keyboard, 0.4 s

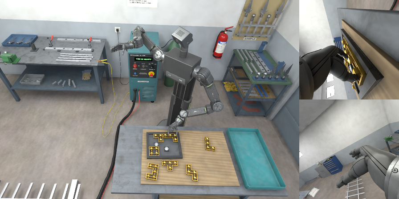R -217 775 1255, -38 24 -90, -92 -13 36, 81, tips 13 -10 103, 18 89 104, 3 90 105, -11 90 102, -24 88 86. L 252 1397 947, 1 62 -79, 100 1 2, 36, tips 13 -6 105, 12 -71 105, 5 -38 53, -9 -36 47, -18 -35 43. Base. Camera 1446, 3 71 70, 100 -4 0

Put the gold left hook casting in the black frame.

L> f3 x15
